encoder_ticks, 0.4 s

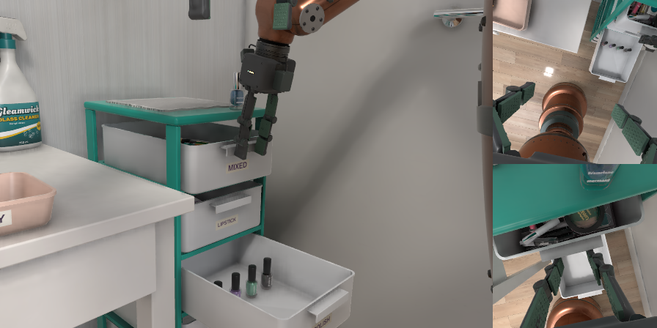R joints 110 58 -115 106 88 -51 70, 693 -211 791, 22 0 -98, 0 -100 0, 48. L joints 107 46 -70 94 -74 97 -107, 510 18 1002, 0 0 -100, 0 -100 0, 138. Torso joints 268. Camera 128 429 956, 65 -72 -23, -74 -68 3
3301,2711,745,3253,3053,1465,2841,48,3268,2572,1254,3120,1203,3156,829,138,268

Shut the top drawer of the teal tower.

3285,2686,759,3191,3053,1471,2813,48,3267,2571,1253,3118,1202,3156,828,138,269
